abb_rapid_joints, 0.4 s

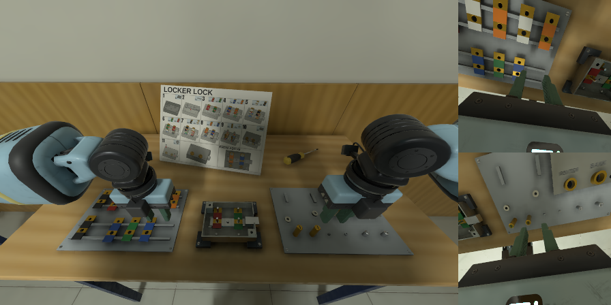R joints 135 59 -98 132 100 -89 71, 384 -241 103, 0 0 -100, 1 -100 0, 29. L joints 120 48 -90 126 92 -91 79, 405 182 65, 0 0 -100, 0 -100 0, 34. Torso joints 382. Base. Head 0 40. Camera 208 0 444, 77 0 -64, 0 -100 0
T_ROB_R: MoveAbsJ [134.9,59.5,-98.4,131.5,99.7,-88.6,70.8], vmax, fine, tool0;
T_ROB_R: g_MoveTo 28.7;
T_ROB_L: MoveAbsJ [120.5,47.5,-89.7,126.3,91.6,-90.7,78.8], vmax, fine, tool0;
T_ROB_L: g_MoveTo 33.9;
Set_torso [381.8];
Set_base [0.0,0.0,0.0];
Set_head [0.1,40.0];

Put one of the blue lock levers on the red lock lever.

T_ROB_R: MoveAbsJ [134.8,59.4,-98.5,131.5,99.6,-88.6,70.8], vmax, fine, tool0;
T_ROB_L: MoveAbsJ [118.5,54.7,-91.2,128.6,88.9,-89.3,73.9], vmax, fine, tool0;
Set_torso [382.8];
Set_base [-0.1,-0.1,0.0];
